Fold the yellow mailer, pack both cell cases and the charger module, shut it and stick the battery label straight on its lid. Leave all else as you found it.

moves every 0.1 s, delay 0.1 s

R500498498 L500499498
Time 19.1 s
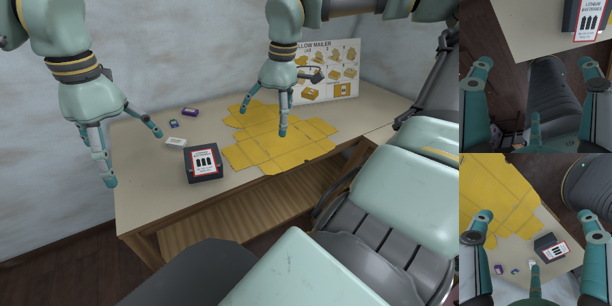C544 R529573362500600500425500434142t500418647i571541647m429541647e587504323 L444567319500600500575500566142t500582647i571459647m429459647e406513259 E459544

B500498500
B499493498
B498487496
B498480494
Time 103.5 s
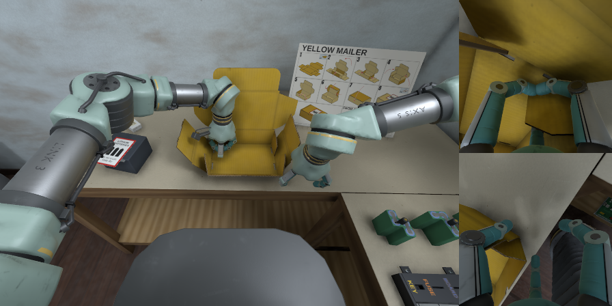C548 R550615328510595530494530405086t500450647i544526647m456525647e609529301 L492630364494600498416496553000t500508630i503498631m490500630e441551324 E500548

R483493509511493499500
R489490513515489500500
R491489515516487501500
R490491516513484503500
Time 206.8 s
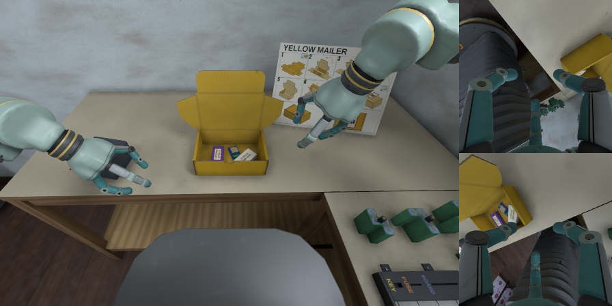C548 R549580335478596519545527415067t500458646i536521647m464521646e621522286 L443602317554584507505488599068t500542647i536479647m463479647e362575264 E500548

L548485512512524504500e529494555
L546485510512523505500e529487552
L543484508512523507500e530481550
L540484507512522508500e531477547
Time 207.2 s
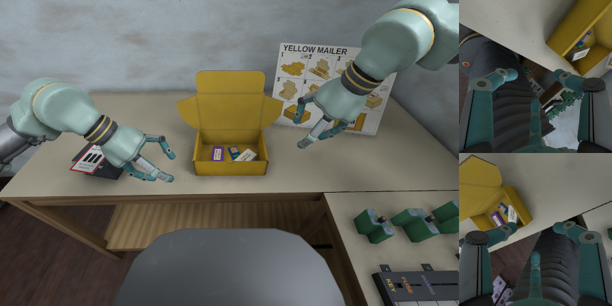C548 R549580335478596519545527415067t500458646i536521647m464521646e621522285 L459598321552585503532476592068t500542647i536479647m463479647e371574282 E500548

L537484505512521509500e531474543
L533485504512519509500e529471537
L529486503511518510500e529469533
L525487502511517510500e527469528
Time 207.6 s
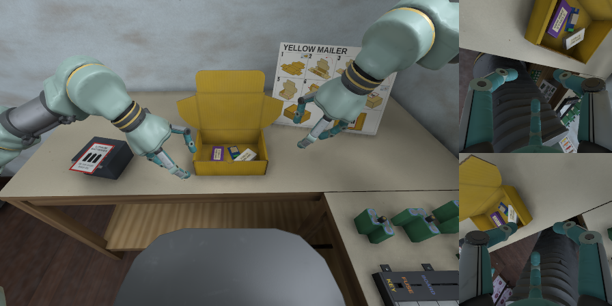C548 R549580335478596519545527415067t500458646i536521647m464521646e621522285 L471593323544590504556469577068t500542647i536479647m463479647e382565297 E500548

L521488502510515510500e528470525
L518489502510513510500e524471520
L515490502509512510500e522472517
L512490501508510509500e521474514
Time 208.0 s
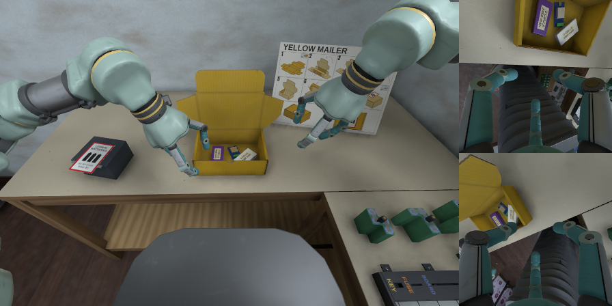C548 R549580335478596519545527415067t500458646i536521647m464521646e621522285 L478590325534594508572469562068t500542647i536479647m463479647e390554306 E500548

L509492501506509508500e518478511
L507493500505507506500e515482508
L505495500505505505500e512486506
L503496500504503504500e508490504
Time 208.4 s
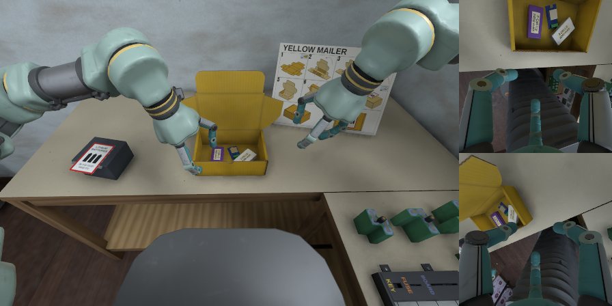C548 R548580335478596519545528415067t500458646i536521647m464521646e621522285 L481588325527596511580472552068t500542647i536479647m463479647e397547310 E500548

L502497500e504492502
L501498499501501501500e503495501
Le500498500
hold
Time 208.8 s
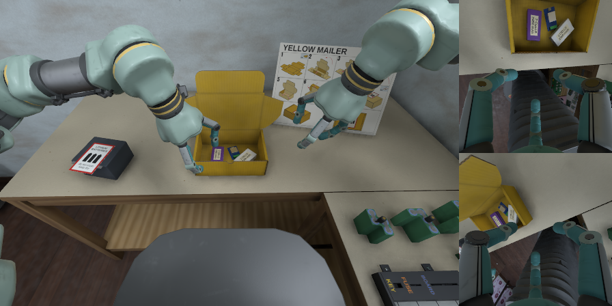C548 R548580335478596519545528415067t500458646i536521647m464521646e621522285 L481587326524596514582472550068t500542647i536479647m463479647e399543311 E500548

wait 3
L499498499
hold
hold
R482480506502495503500t500508500i493496500m507496500 L506512511t500492500i492505500m507504500
R464461513504489507500t500512500i490494500m510494500 L514526523t500488500i490506500m510506500
R449446519506485509500t500503500i498499500m501499500 L519538532500501500500t500495500i496502500m504502500
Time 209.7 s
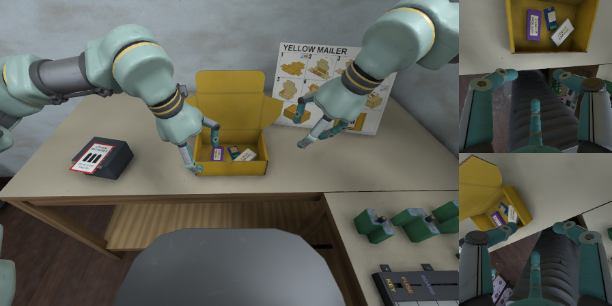C548 R548579335477595519545528415065t500459647i535520647m465520646e620522286 L482588326524596514582472550066t500541647i535480647m464479647e399543311 E500548

R445443522506484510500t500508498i489494497m511494497 L520539533t500492498i489506497m511506497
R446446530507483511500t500503500i497498500m503499500 L514528523t500497500i497502500m503501500
R448452539507483511500t500509498i489494497m511494497 Lt500492498i490506497m509505497
R453462551508484512500t500517494i480489491m520489491 Lt500485495i482510492m517510493
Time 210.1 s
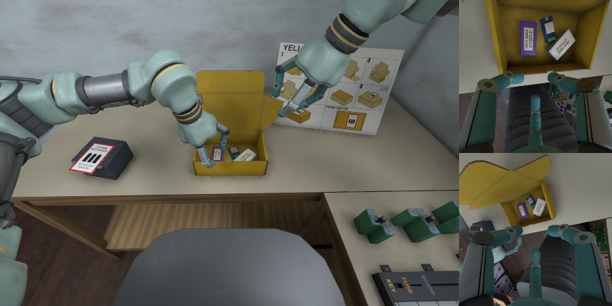C548 R533563342465592520555537425048t500467646i527516646m473516646e610516293 L488599336524596513583473549046t500531646i526485646m473484646e406551315 E500548

R457472561509484511500t500502500i497499500m502498500 Lt500501501i502499501m499500501
R461478568510485511500t500495502i507504503m493503503
R464482567509486510500
R475488548507490508500
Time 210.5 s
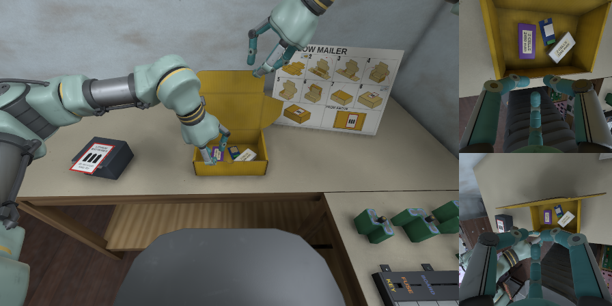C548 R515550362449583520563552442029t500475645i518511644m482511644e596517304 L489601338524596513583472549033t500526646i520488645m479488645e406551315 E500548

Rm497502501 Li502499500
R496497507
hold
hold
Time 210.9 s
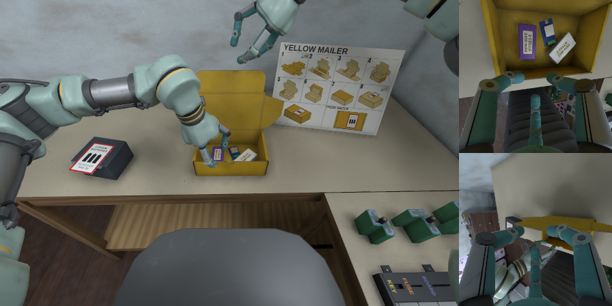C548 R509547374441579519564559451044t500470646i526515647m474515646e586519310 L489601337524596513583472549043t500530647i526485647m474485646e406551314 E500548

L500499500
R500508500499501500500t500504500i496498500m504498500 L501506501t500494500i496502500m504502500
R500524502496501500500 L504519501
R500537503494500500500t500504500i496497500m504498500 L507529501t500494500i496502500m504502500
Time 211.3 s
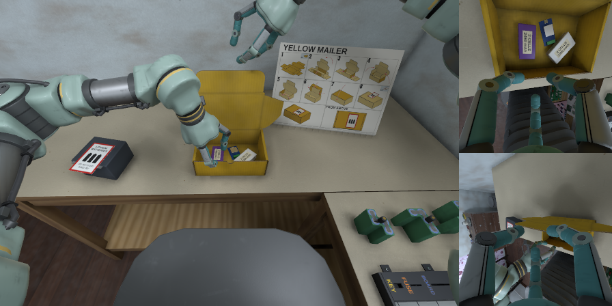C548 R509547375441578520563560451043t500471646i526515647m474515647e586520310 L489601338524596514583472549042t500529647i525485647m475485647e406552315 E500548

R500541501t500504500i496497500m504498500 L509532502t500494500i496503500m504502500
R500533499498500500500t500504500i496497500m504498500 L507526502t500494500i496503500m504502500
R501519497t500504500i496498500m504498500 L504515500t500494500i496503500m504502500
Rt500504500i495498500m504497500 Lt500494500i495502500m504503500
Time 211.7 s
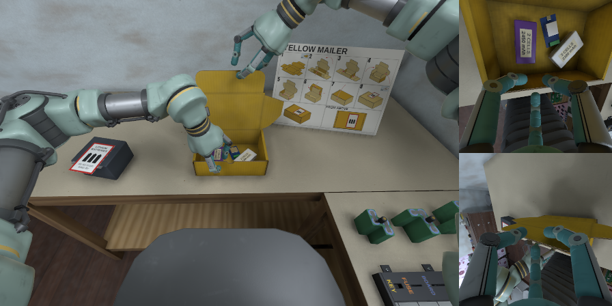C548 R508560376441579515563557448032t500476646i521512647m479512647e587527312 L491611338524596513583473549029t500521647i521488647m479488647e408558315 E500548

R500500496t500504500i495498500m504497500 Lt500494500i495502500m504503500
Rt500504500i496498500m504497500 L500499497t500494500i495502500m504503500
Rt500504500i496497500m505498500 Lt500494500i496503500m505502500
R500499498t500504500i496497500m505498500 L500499497t500494500i496503500m505502500
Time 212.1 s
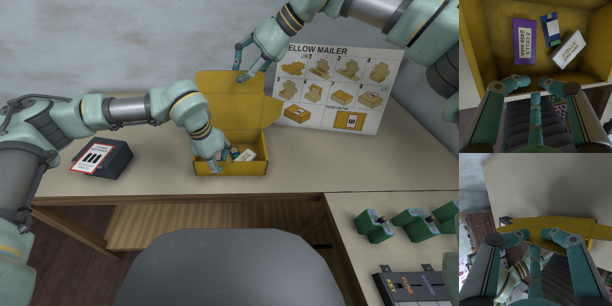C548 R509562375441579516563557448021t500481646i516509647m484509647e588528312 L492613338524596514583472549017t500513647i515491647m484491647e409559316 E500548

Rt500504500i495497500m505498500 Lt500494500i496503500m505502500
R500499497t500504500i495497500m505497500 L500499497t500494500i495503500m505503500
Rt500504501i495497500m505497500 Lt500495499i495503500m505503500
R500498497t500504501i495497500m505497500 Li495503500m501501500
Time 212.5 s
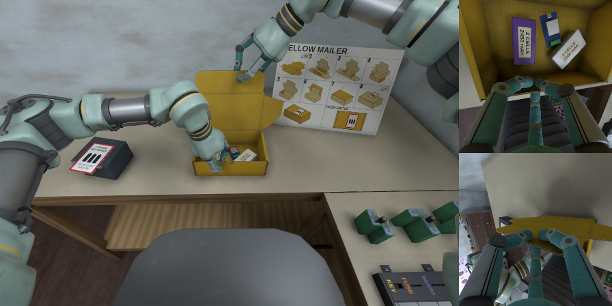C548 R509562375441579516563557448011t500486646i511506647m489507647e588528312 L492613338524596514583472549006t500508648i511494647m489493647e409559316 E500548

Rt500505500i494497499m501499499 Li495503499
Ri494497499 Lt500494497i495503497m506504497
Rt500508496i488495493m512493493 Lt500486492i486508490m517510490
Rt500514491i481490486m523487484 Lt500479487i477513482m525515482
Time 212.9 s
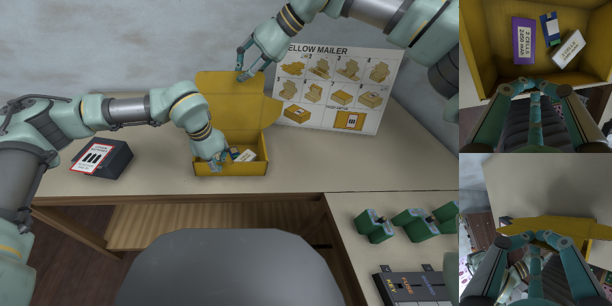C548 R509562374441579516563557448004t500490647i508503648m490506648e588528312 L492613338524596513583472549003t500507648i507496647m489493647e409559316 E500548

Rt500520487i475487479m530483477 Lt500479487m525515482
Rm528484478 Lt500483490i483510487m520512486
Ri476488481m528484478
Rm527484479
Ri476489481
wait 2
R500499496513503500500
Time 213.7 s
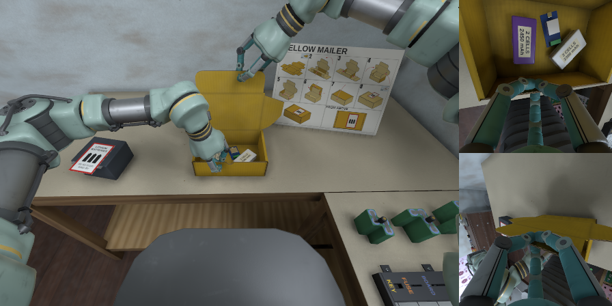C548 R509562374441579516563557448000t500493645i506502646m492505646e588528312 L492613338524596513583472549000t500505647i506496646m491494647e409559316 E500548

R500500494525505501500
R500500494532505502500e536504483
R500502496531502502500i475487480e529506486
R499504500528499501500
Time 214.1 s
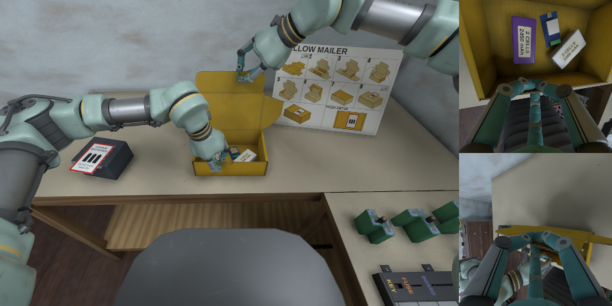C548 R509562374442572538561569461000t500492646i505502646m491505646e596528308 L492613338524596513583472549000t500505647i506496646m491494647e409559316 E500548

R499507502526496499500
R499510504523494496500
R499513504521492494500
R499516506518491492500
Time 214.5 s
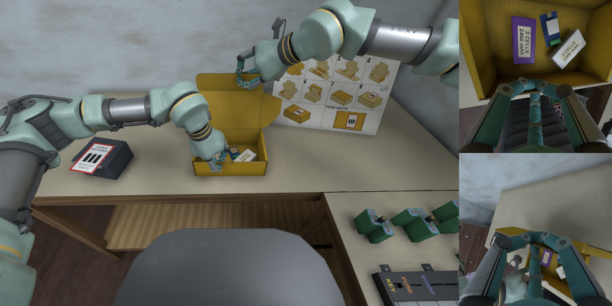C548 R509564376441560554563576485000t500492646i505501646m491504646e602531306 L492613338524596513583472549000t500505647i506496646m491494647e409559316 E500548

R499520507516491490500
R499523507515490489500
R499526506514490488500
R499527504515489487500
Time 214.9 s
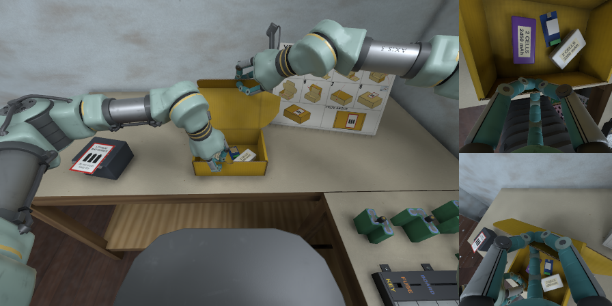C548 R509569378441555559571570506000t500492646i505501646m491503646e603534306 L492613338524596513583472549000t500505647i506496646m491494647e409559316 E500548

R499527502516489487500
R499526501517489487500i476488480
R499525500517490487500e499512503
R499523499517492488500
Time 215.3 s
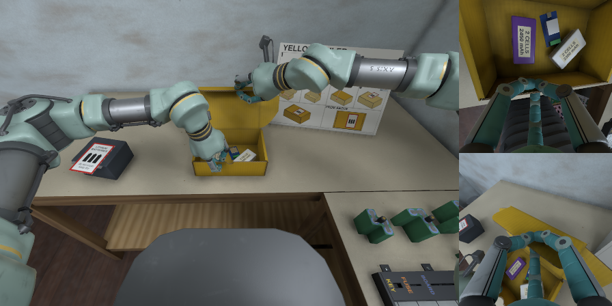C548 R509575379441552562577558525000t500492646i506500646m491504647e603538307 L492613338524596513583472549000t500505647i506496646m491494647e409559316 E500548

R499519497515494490500
R499506490504496494500m530485477
R499492481492498496500
R499483472486499498500i475489481
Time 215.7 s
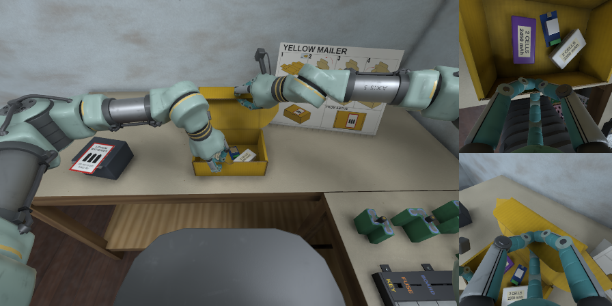C548 R508579378441547565580544541001t500492646i506500645m489504648e604541306 L492613338524596513583472549000t500505647i506496646m491494647e408559316 E500548

R499482467486500499500
R500488473490500499500
hold
hold
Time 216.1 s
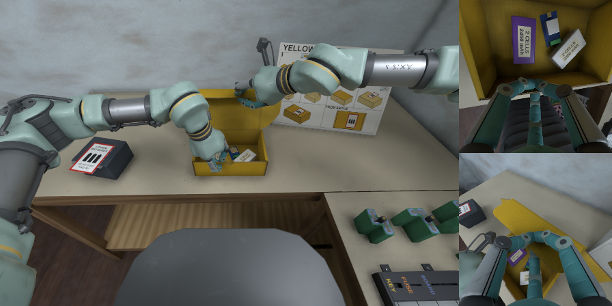C548 R508573369441555559580549535001t500492645i506501645m489504648e606532304 L492613338524596513583472549000t500505647i506496646m491494647e409559316 E500548

hold
hold
R500499487498501499500i476489481m530485477 Lt500484491i483510488m519512487
R500496476498501500500t500509493i486494489m520490485 Lt500493495i491505493m511507492
R500495466t500492499i505505498m501502495e507495493 L499496499t500511499i507496499m495498498
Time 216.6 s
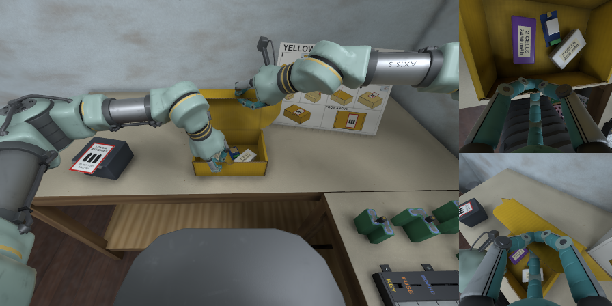C548 R508573368441556558580549535001t500492645i506501645m489504648e606531303 L492613338524596513583472549000t500505647i506496646m491494647e409559316 E500548

R500496462499501499500t500479501i519513501m487510498e507495493 L499492499t500523500i518490501m484492500
R502495455499501499500i520514502m484512499e510493490 L499479499t500522500i519489501m483490500
R508493450496501500500t500481502i518512503m484511501e514491485 L496466501500500499500t500517500m485492501
R528493457486504502500i509506502m492505501e528495473 L482458508499500495500t500507500i508495501m493496501
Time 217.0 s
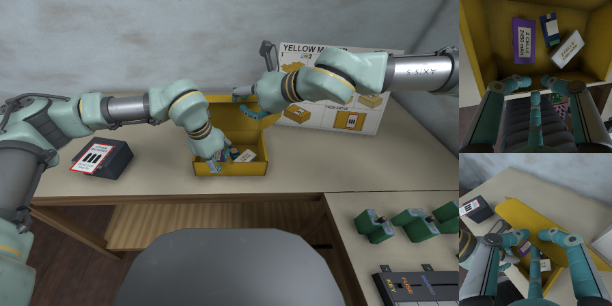C548 R509571356441556558580549533028t500476646i518509645m482510646e609529300 L491611338524596513583472549029t500523647i518490646m480489646e408558316 E500548

R551494470476506504500t500497501i503503501e541506462 L464457516499501491500
R569498484467509506500t500501500i499504500e546519457 L447459524498501487500
R576498496463511507500i496503499e540522461 L436461529498501484500m501500500
R569500516461513507500t500502500i498500499e519514481 L434464531498501483500
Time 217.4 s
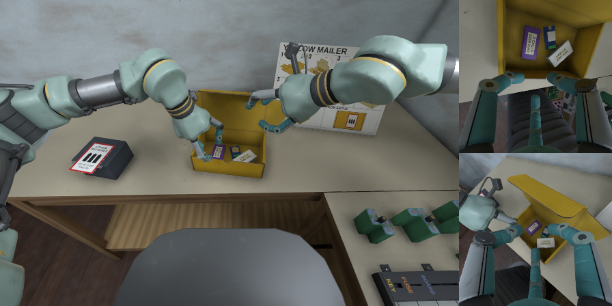C548 R522570344443566549580558516047t500468647i528515647m473516646e621530289 L482597342532594512581466549045t500531647i526485647m473485647e398552311 E500548

R558503535460515505500 L435466532498501483500t500499500
R544506549461516503500i499499500 L447471535499501487500
R534508555464516500500 L462476541499500491500
R523510555470514499500 L478479546500500495500
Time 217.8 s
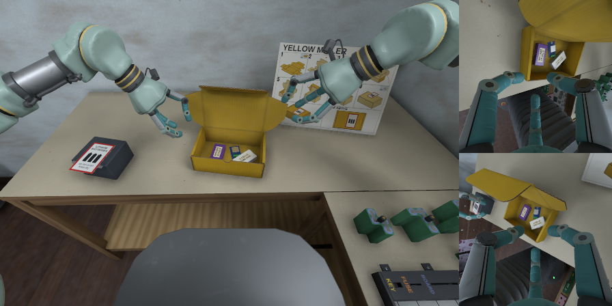C548 R544572353444579525575561476045t500470647i526516646m473516647e624533286 L462586354549587509574453549044t500530647i526485647m474485647e384552301 E500548

R505515554480510498500 L490481552500500497500
R491517547 L496483551
R488513531 L499488535
R492506515 L499493517
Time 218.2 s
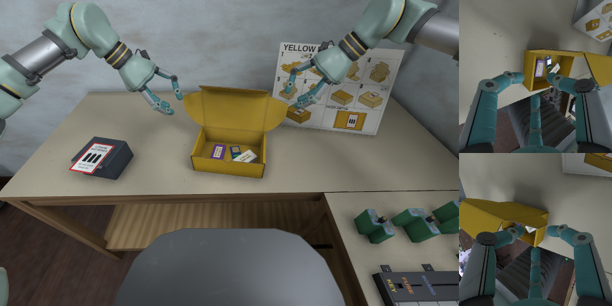C548 R548577370447584509571550451044t500470647i526515646m473516647e609532301 L457580370553584508571450549044t500530647i526485647m474485647e391548306 E500548

hold
hold
hold
hold
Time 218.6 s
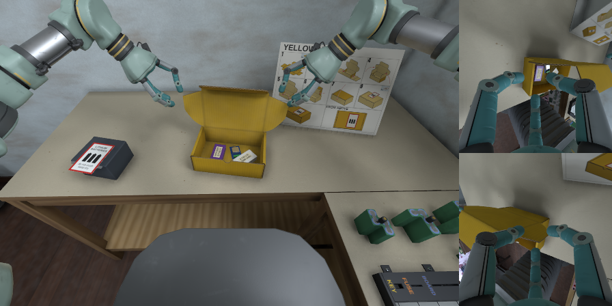C548 R546578374447584509571550450044t500470647i526515646m473516647e605533304 L457578374553584509571450549044t500530647i526485647m474485647e395546308 E500548

hold
L501500500
R500500499
hold
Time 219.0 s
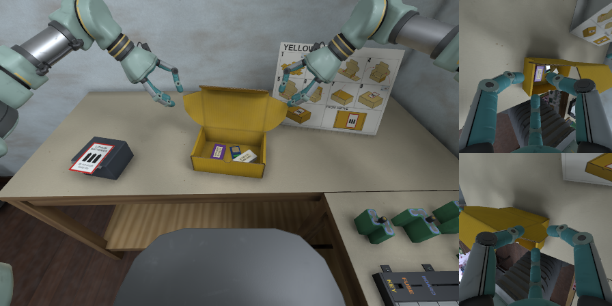C548 R546579374447585509571550450044t500470647i526515646m473516647e605533304 L457578375553584509571450549044t500530647i526485647m474485647e395546308 E500548

hold
R500499499
hold
hold
R498510494502504500500t500502500i499499500m501499500 L509504511500507500500t500498500i498501500m502501500
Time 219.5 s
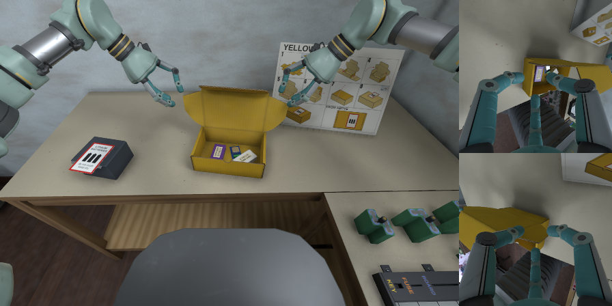C548 R546579374447584509571550450044t500470647i526515646m473516647e605533304 L457579375553584509571450549044t500530647i526485647m474485647e395546308 E500548

R495521490504507499500t500505500i496497500m504497500 L517509522500513500500t500495500i495503500m505503500
R490529490t500505500 L523516522501513500500t500495500
R488528494t500505500i496498500m504498500 L522520513501508500500t500495500i495503500m505503500
R489519496t500505500i496498500m504498500 L518522503t500495500i495503500m505503500
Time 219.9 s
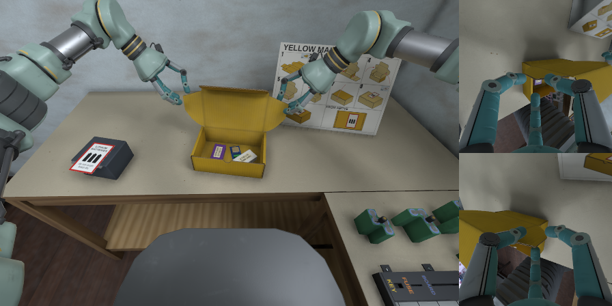C548 R544586372449585515569551448036t500475647i523513646m477513647e609536302 L462582381554584502576450541035t500525647i522487647m478487647e404546313 E500548

Rt500505500i496498500m504498500 L514522498t500501500i495503500m505503500
R496501496t500505500i496498500m504498500 L508514496t500501500i495503500m505503500
Rt500505500i496498500m504498500 L505507496t500502500i495503500m505503500
R500499497t500505500i496498500m504498500 L502501497i495503500m505503500
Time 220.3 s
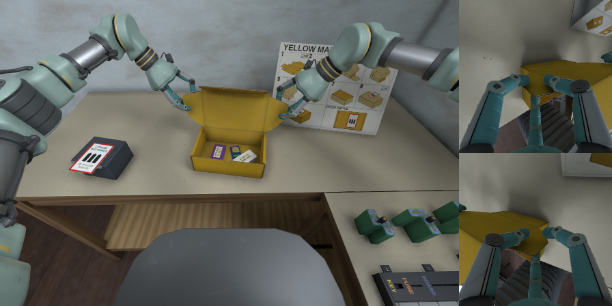C548 R542589372449585515568551448026t500481647i519511647m481511647e609538302 L467589381554584502577450539026t500524647i517490647m483490647e407550315 E500548

Rt500505500i496497500m504497500 L500500497i495503500m505503500
R500499498t500505500i496497500m504497500 Li495503500m505503500
Rt500505500i496497500m504497500 L499499496i494503499m505503499
R500498497t500505500i496498500m505498500 Li494503499m505503499
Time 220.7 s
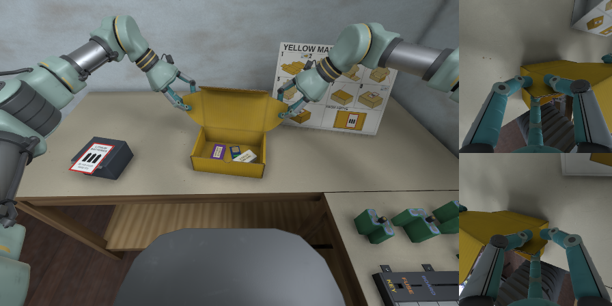C548 R542590371449585515568551448016t500487647i514508647m485508647e609538302 L467589381554584502577450539018t500524647i512493647m489493647e407550315 E500548

R500498497t500505500i495498500m505497500 Li499500499m505503499
Rt500505500i495498500m505497500 Lm502502500
Rt500506500i495497500m501500500 Lt500496499i494503497m505503497
Ri495497500m500500499 Lt500491497i487507493m510506493
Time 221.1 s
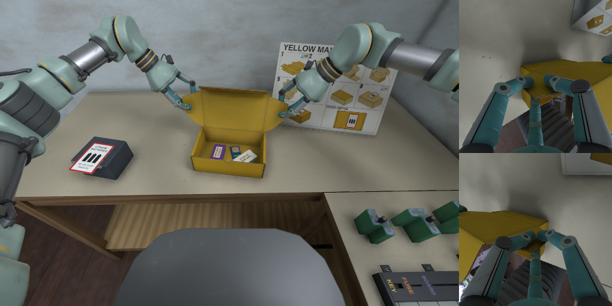C548 R542589371449585515568551448006t500491647i509506647m488507648e609538302 L467589380554584502577450539015t500524647i511494647m492495647e406551315 E500548

Ri495497500 Lt500486494i480511488m517510488
Rt500505497i496497497m507496497 L500498498t500487494i480509487m517510487
Rt500510494i489493492m514491493 Lm517508488
Rt500514491i484490488m520488489 Lt500493497i484505490
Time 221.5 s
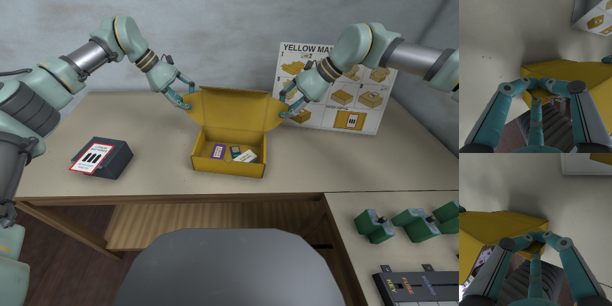C548 R542589371449585515568551448003t500494648i507505648m488508647e609538302 L467589380554584502577450539004t500515643i506501644m493498645e406551315 E500548

Rt500509495i491493493m513492493 Lt500494497i484504490
R499498498t500511494i489492492m514491492 L499497497
Rm514491491 L499496497
Ri488492492
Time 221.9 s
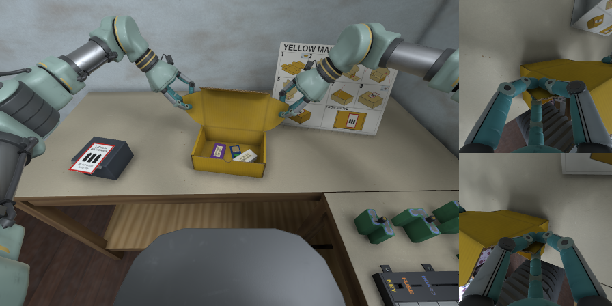C548 R542589371449585515568551448000t500495647i506505646m490506647e609538302 L467589380554584502577450539003t500514643i506502644m492498645e406551314 E500548

hold
hold
R500498492496514503500 L500498495496491499500
R499498485492526505500 L500498492493481498500
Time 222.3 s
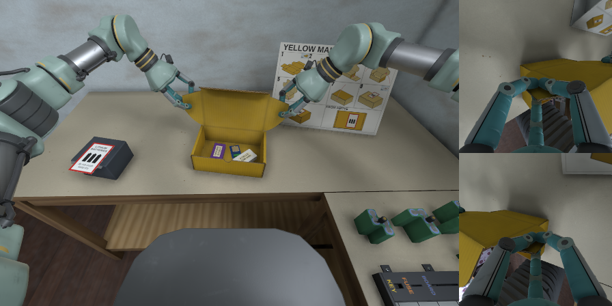C548 R542589371449585515568551448000t500495647i506505646m490506647e609538302 L466589380554584502577450539003t500514643i506502644m492498645e406550314 E500548

R498498481490532507500e516497486 L500498487491474496500
R496498481492530507500 L500498483491472495500
R494498483493527507500 L501498482492472494500
R493499484494526508500t500512493i487492491m514490491 L503500481492472493500
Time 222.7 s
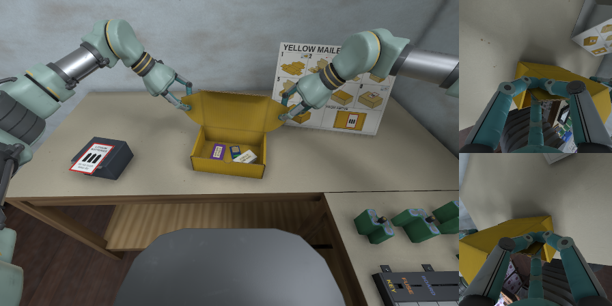C548 R541589366450583525542548423000t500495647i506504646m491507646e615537297 L466589376556583509560452564002t500513643i507503644m494497645e399553311 E500548

R491500484495525509500i486492491m515489491 L505500481492473492500i483502490m515509490e481521486
R490499485495524509500t500514492i484491489m516487489 L507500481492474491500m513511491
R488499485496523509500t500515491i482490487m517486488 L509500481492475491500i482501490m511512491
R487500486496522510500 L511501481492476490500
